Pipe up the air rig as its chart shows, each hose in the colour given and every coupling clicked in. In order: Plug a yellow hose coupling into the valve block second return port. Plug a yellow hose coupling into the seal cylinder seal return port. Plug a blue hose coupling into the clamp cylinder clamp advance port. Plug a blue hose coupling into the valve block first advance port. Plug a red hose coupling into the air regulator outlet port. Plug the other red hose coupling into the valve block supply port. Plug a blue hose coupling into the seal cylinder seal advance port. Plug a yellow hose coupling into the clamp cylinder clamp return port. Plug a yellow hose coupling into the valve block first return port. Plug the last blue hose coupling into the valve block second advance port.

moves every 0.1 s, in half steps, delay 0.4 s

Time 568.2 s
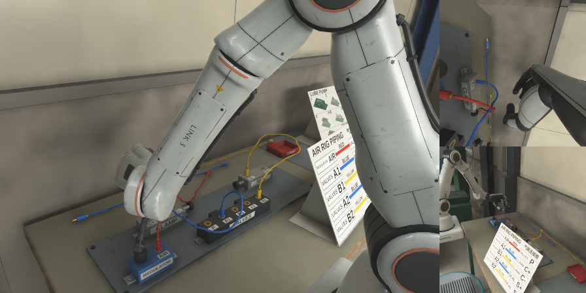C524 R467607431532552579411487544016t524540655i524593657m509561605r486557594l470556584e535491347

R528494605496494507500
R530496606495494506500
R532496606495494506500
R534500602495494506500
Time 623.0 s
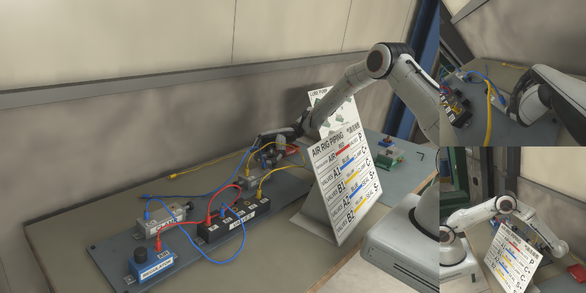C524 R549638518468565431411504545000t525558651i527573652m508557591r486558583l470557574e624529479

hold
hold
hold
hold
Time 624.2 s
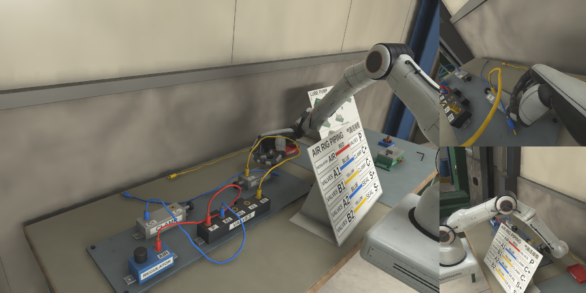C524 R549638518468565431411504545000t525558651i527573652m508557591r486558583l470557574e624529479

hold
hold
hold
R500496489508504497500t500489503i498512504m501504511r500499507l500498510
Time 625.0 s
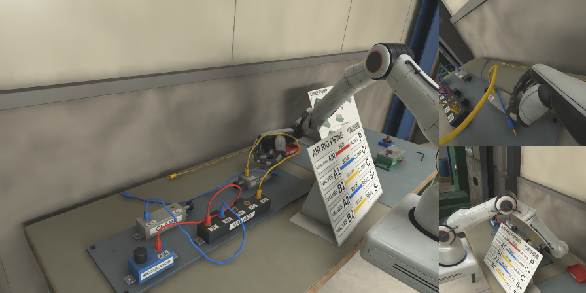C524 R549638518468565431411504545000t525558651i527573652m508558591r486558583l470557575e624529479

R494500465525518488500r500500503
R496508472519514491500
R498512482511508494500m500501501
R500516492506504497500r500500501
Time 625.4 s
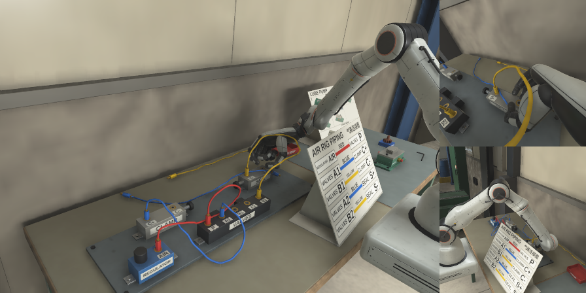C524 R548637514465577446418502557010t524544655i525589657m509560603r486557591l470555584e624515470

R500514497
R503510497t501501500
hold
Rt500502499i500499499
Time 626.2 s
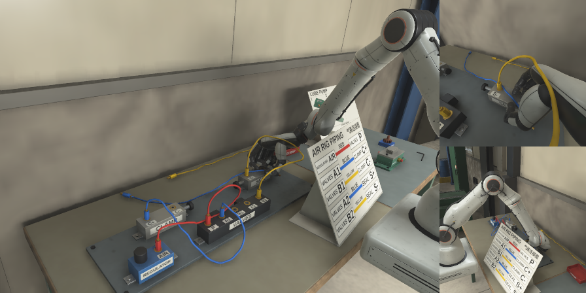C524 R547642509466585460423500564010t525544655i525590656m509562605r486557594l470555584e622507461

Rt499499501i499504502m500500503r500500503l500500503
Rm500500503
Rm500501502r500500501l500500501
hold
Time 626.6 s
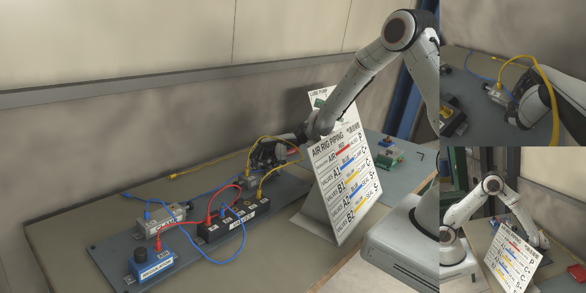C524 R547642509466585460423500564006t525546654i526584654m509561600r486557590l470556581e622507461

Ri499502501
hold
hold
hold
hold
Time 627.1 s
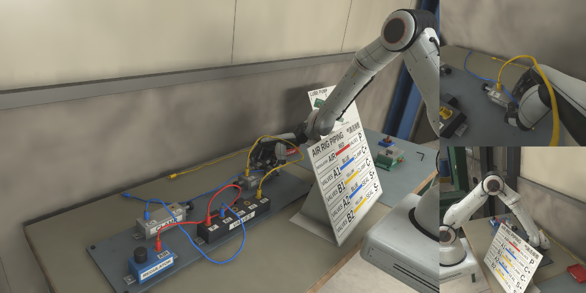C524 R547642509466585460423500564009t524544655i525588656m509562605r486557594l470555585e622507461

Rt500501499
hold
hold
Rt501502499
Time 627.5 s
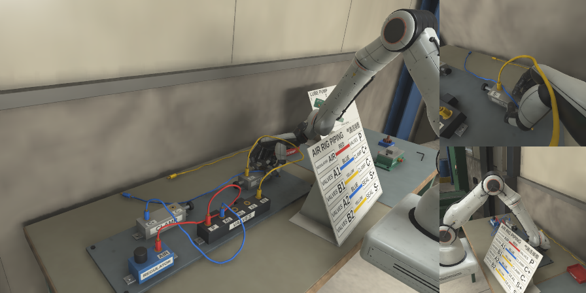C524 R547642509466585460423500564010t524544655i525588656m509562605r486557594l470555585e622507461

hold
hold
hold
hold
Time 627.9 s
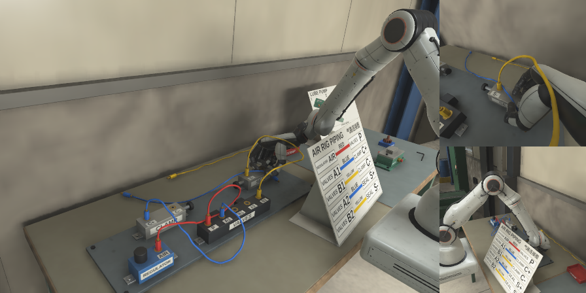C524 R547642509466585460423500564010t524544655i525588656m509562605r486557594l470555585e622507461

hold
Rt500501500i500497501
Ri501496500
Rt499500500i501495500
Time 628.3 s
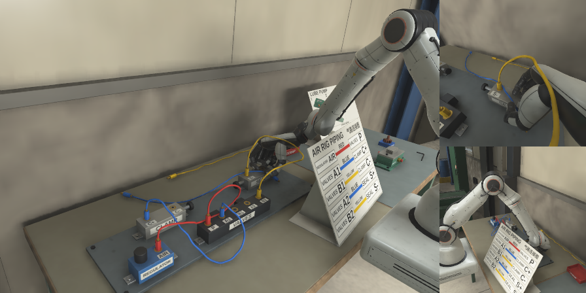C524 R547642509466585460423500564010t525544654i525589656m509562605r486557594l470555585e622507461

Ri501495500
Ri500495500
Ri500495500
Ri500495500
Ri500495500
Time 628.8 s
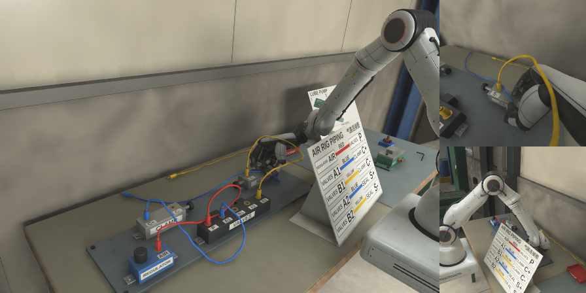C524 R547642509466585460423500564008t524544655i526584656m509562605r486557594l470555585e622507461

Ri500495500
Ri501495500
Ri501495499
Ri501495499
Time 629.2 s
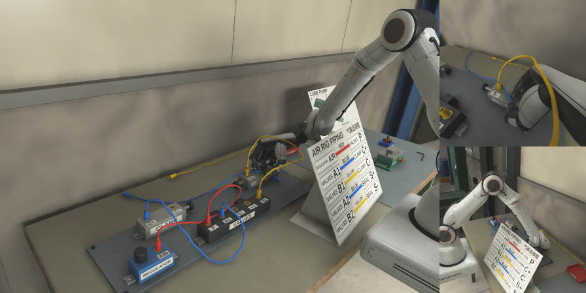C524 R547642509466585460423500564005t524544655i526578657m509562605r486557594l470555585e622507461

Rt501510498i501494497m499500499r500500499l500500499
Rt502520493i502487492m500500496r500500496l501500496
Rt503528488i504480486m500499495
Rt504528487i504481486m500500495r500500496l501501496
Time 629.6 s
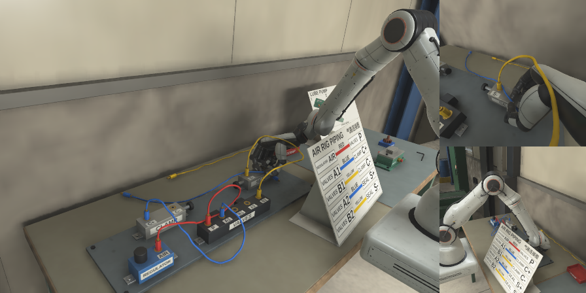C524 R547642509466585460423500564002t524544655i527572657m509562605r486557594l470555585e622507461

Ri503484488m500500495r499500496l501501496
Rm500500496r499500496
Rm500500496r500501496l500501497
Rt504526487m500500496r500501496l500501497
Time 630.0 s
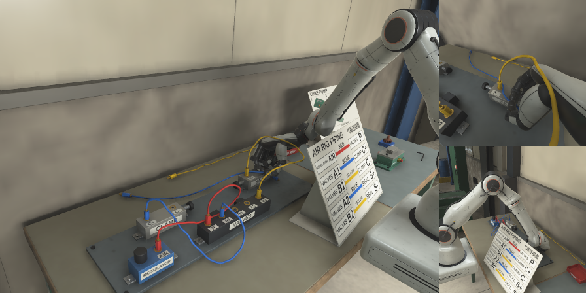C524 R548642509466585460423500564000t524549655i528566653m509561600r486557589l470556581e622507461

Rm500500496r500501496l500501497
R495494506m500500496r500501496l500501497
R495484509m500501496
R495472512i504484488r499502498l500501498
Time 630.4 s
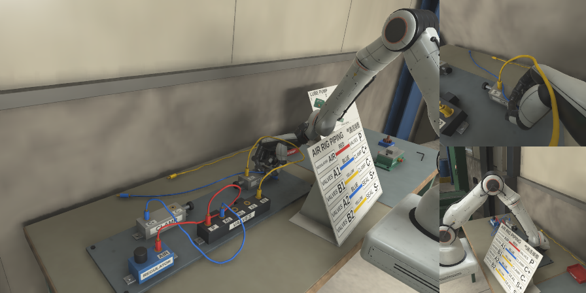C524 R548642509466585460423500564000t524549655i528566654m509562595r486557585l470557577e622507461

R494464516t504527486m500502498l500501499
R499476510r499502499
R500486506i504483487r500502499
Rt503523488i503485489
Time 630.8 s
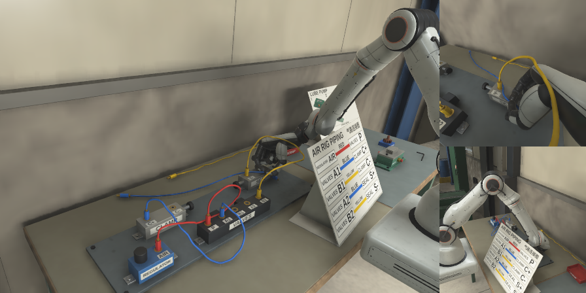C524 R547641509466585460424500564000t524550655i528566654m509563590r486558581l469558573e622507461

Rt503519491i503489492m500501498r500502498l500501499
Rt502514493i502492494l500501498
R501498499t502513494i502493495m500500499l500500499
hold
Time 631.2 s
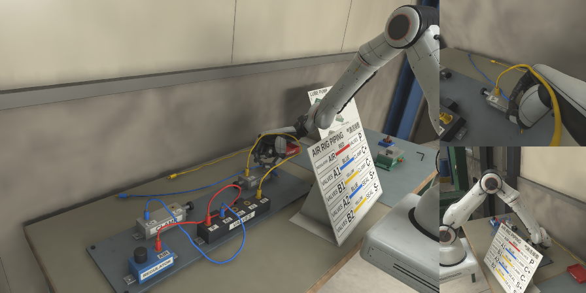C524 R547636512466585460423500564000t524551655i528567654m509564589r486561580l469559572e623505459

R503498503m500499501r500500501l501499501
R509500517
R517504529
R521508533m500500501
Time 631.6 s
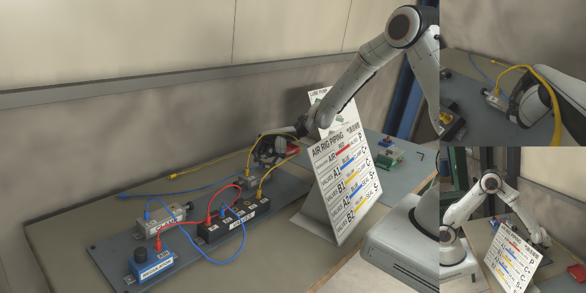C524 R547636512466585460423500564000t524551655i528568655m509565587r486562578l468560571e623505459

R518514530
R515522525t502514493i502490494
R511522515t503517492i503488493
R507512507t503519490i503486491
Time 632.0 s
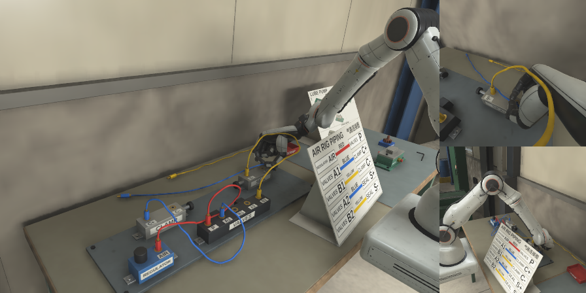C524 R549637516466585460423500564000t524552655i528568655m510564588r486562579l469559572e624506461

Rt503520489i503485490
Rt503519490i503486491
Rt503517491i503488492m500500499r499500499
Rt502512494i501492495l500501500
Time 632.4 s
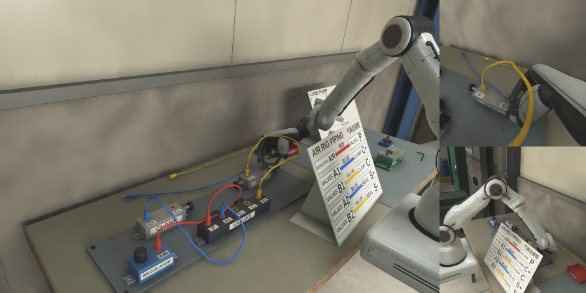C524 R552641521466585459423500564000t524552655i528568655m510564589r486562579l469559572e625511466

Rt502513494i502491495
Rt502512494i500491495l501500500
Ri498492495m500500501
Ri501491495
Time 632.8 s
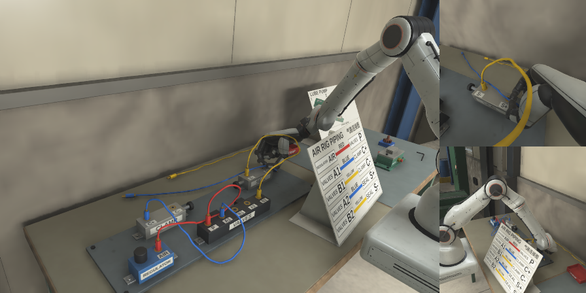C524 R552642521466585460423500564000t524552655i528568655m510564588r486561579l469559572e625511466

hold
Rt502513494i501490494r500500501
hold
Rt502511494i501493495l500500501
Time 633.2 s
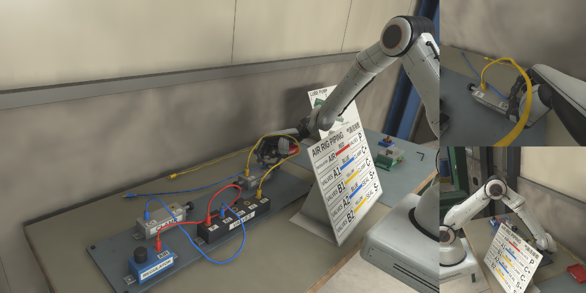C524 R552642521466585460423500564000t524552655i529569655m510564588r485561579l468560571e625511466

Rt501503497i499503498m499499506r500499502l501498504
Rt501493500i498517501m499497510r500497509l502496510
Rt501487500i497523502m499498510l501498506
Rt501487501i497520502l500499504
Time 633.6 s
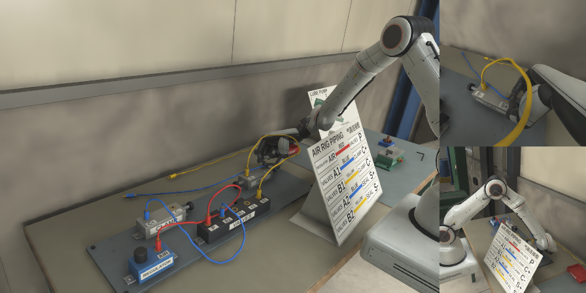C524 R552642521466585460423500564000t524552655i528569655m510564589r485561579l469560572e625511466

Ri499509501m500500503r500500503l500500502
Rm500500503r500500503
Rm500500505r500500503l501500502
Rr500500503l501500502
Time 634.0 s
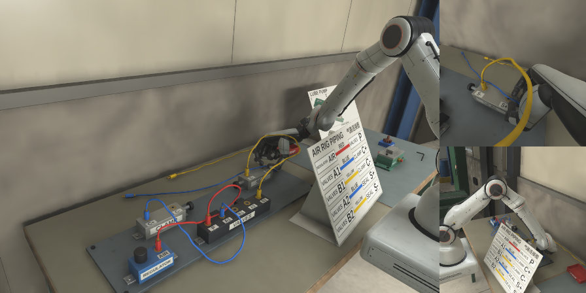C524 R552642521466585460423500564010t524544654i525589656m509561599r486558588l469556580e625511466

Rt500501500l501500502
Rr500499502l501500502
hold
hold
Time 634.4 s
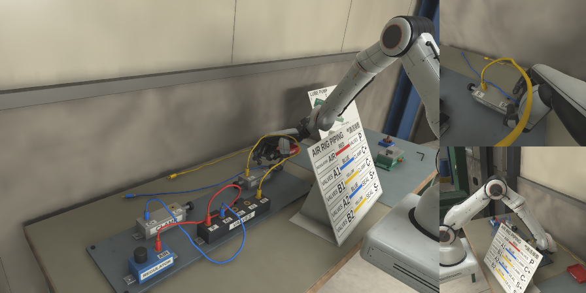C524 R552642521466585460423500564018t524538655i524594657m509561604r486558591l469556582e625511466

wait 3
R501490499
R501470499
R500456500496502499500
R501458501484504496500
R503470506473508494500
R506482508466510493500
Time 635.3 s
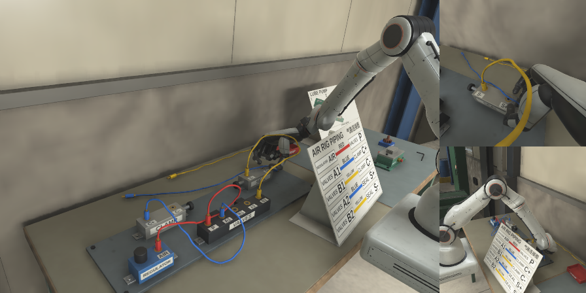C524 R552640521466585460423500564017t524539655i524594657m509561605r486557594l470556584e625511466

R506486508464510492500
R507488507464512492500
R506488505466512493500
R506488505464512492500
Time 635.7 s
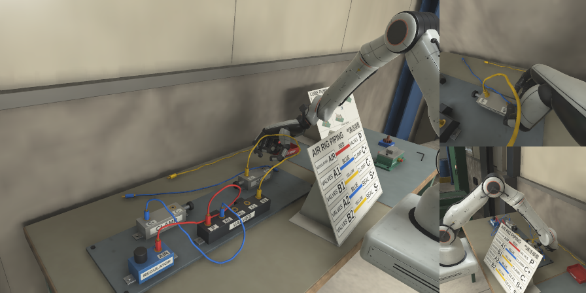C524 R552633521466580450427511567017t524539655i524594657m509561605r486557594l470556584e626508464

R506488505464512492500
R506488505466512490500
R507490504467514489500
R506490505470514486500
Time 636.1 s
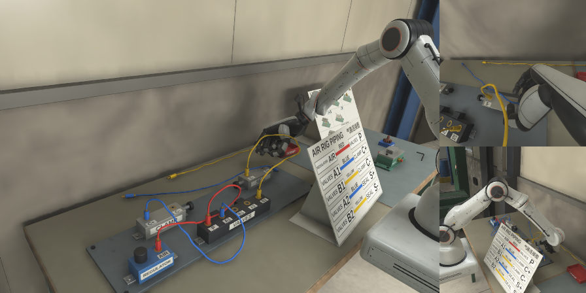C524 R553630522465566433434534567017t524539655i524594657m509561605r486557594l470556584e626513468

R507492504470514483500
R507492504471514481500
R506494503472516480500
R506494503475516477500
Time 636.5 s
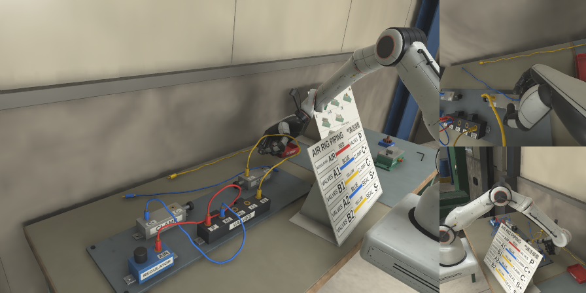C524 R555627523462550422445556562017t524539655i524594657m509561605r486557594l470556584e626518473

R506494503476516475500
R506494503476516475500
R506494503476514475500
R506494503478514474500
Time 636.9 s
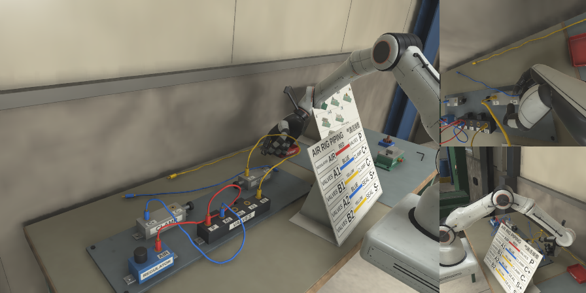C524 R556625524459538417462575553017t524539655i524594657m509561605r486557594l470556584e625522475

R506494503478514474500
R506494500478516474500
R507496501481518474500
R507498501483518474500
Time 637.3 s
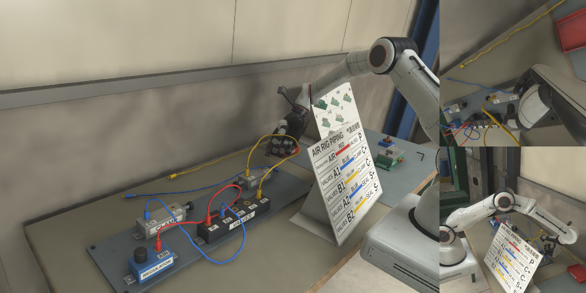C524 R557623525455531416484589542017t524539655i524594657m509561605r486557594l470556584e624525476

R507498501485518472500
R507498501486518471500
R506498500487518469500
R506500500490520469500
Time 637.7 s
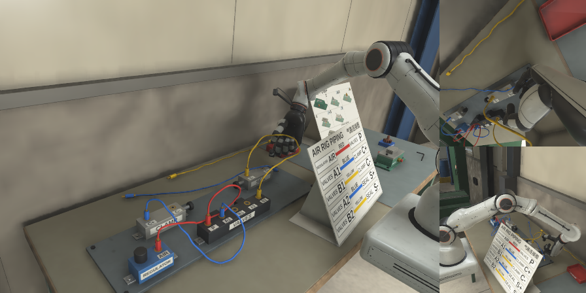C524 R558623525449528419508596528017t524539655i524594657m509561605r486557594l470556584e622527477

R506500500492520471500
R506500500495520471500
R506500500495520471500
R504500498494520468500
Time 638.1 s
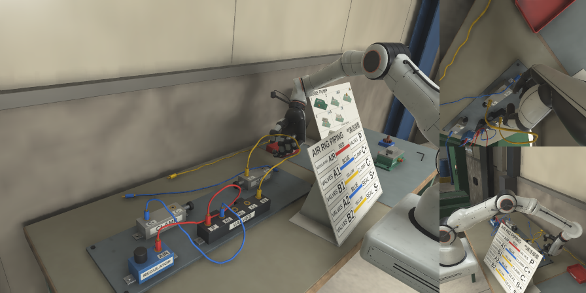C524 R559623526443532424533593515017t524539655i524594657m509561605r486557594l470556584e621529478

R504502498494520468500
R504502498496520469500
R506502500495520471500
R503500500495522471500
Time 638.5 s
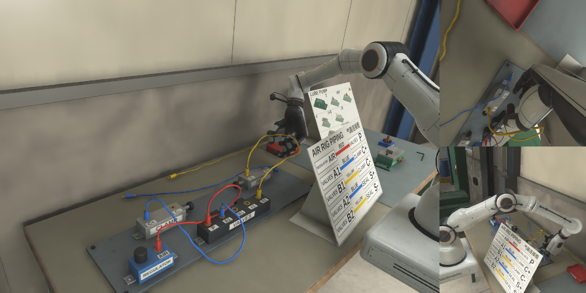C524 R560624527440542432555584504017t524539655i524594657m509561605r486557594l470556584e619528476

R501502499496522469500
R503502497499522469500
R506504497500524470500
R506504497502524472500
